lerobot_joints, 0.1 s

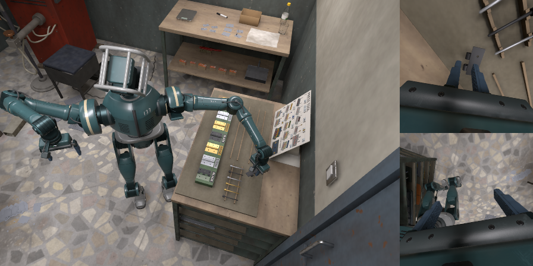R joints 19 118 16 126 -47 100 -141, 257 -328 350, 0 0 -100, 0 -100 0, 110. L joints 89 78 -106 68 -83 75 -85, 414 602 52, 0 0 -100, -96 -27 0, 23. Torso joints 418. Base. Camera 980 38 1317, -57 21 -79, 27 96 5
{"right_j1.pos": 18.8, "right_j2.pos": 118.0, "right_j3.pos": 15.6, "right_j4.pos": 125.7, "right_j5.pos": -46.8, "right_j6.pos": 100.1, "right_j7.pos": -141.2, "right_grip.pos": 100, "left_j1.pos": 89.5, "left_j2.pos": 77.9, "left_j3.pos": -106.1, "left_j4.pos": 67.7, "left_j5.pos": -83.5, "left_j6.pos": 74.8, "left_j7.pos": -85.3, "left_grip.pos": 21, "t1.pos": 418.4, "forward.pos": 0.0, "left.pos": 0.0, "turn_left.pos": 0.0}

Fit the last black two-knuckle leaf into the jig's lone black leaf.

{"right_j1.pos": 18.8, "right_j2.pos": 118.1, "right_j3.pos": 15.6, "right_j4.pos": 125.7, "right_j5.pos": -46.8, "right_j6.pos": 100.1, "right_j7.pos": -141.2, "right_grip.pos": 100, "left_j1.pos": 87.9, "left_j2.pos": 77.6, "left_j3.pos": -106.5, "left_j4.pos": 67.6, "left_j5.pos": -83.2, "left_j6.pos": 72.9, "left_j7.pos": -85.1, "left_grip.pos": 21, "t1.pos": 418.4, "forward.pos": 0.2, "left.pos": -0.1, "turn_left.pos": 0.0}
